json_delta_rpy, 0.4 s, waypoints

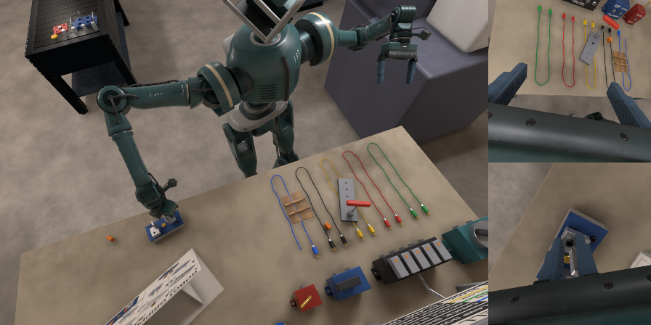R 191 -580 65, 0 0 -100, 81 59 0, 17. L 343 339 321, 58 -45 -68, -42 -88 23, 110. Base. Camera 667 -466 1025, -45 22 -87, 56 83 -7

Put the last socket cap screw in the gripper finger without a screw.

{"right": {"position": {"x": 0.0, "y": 0.1, "z": 6.0}, "rotation": {"roll": 0.1, "pitch": -0.1, "yaw": 0.0}, "grip": 0.22}, "base": {"forward": -0.2, "left": -0.1, "turn_left": 0.0}}
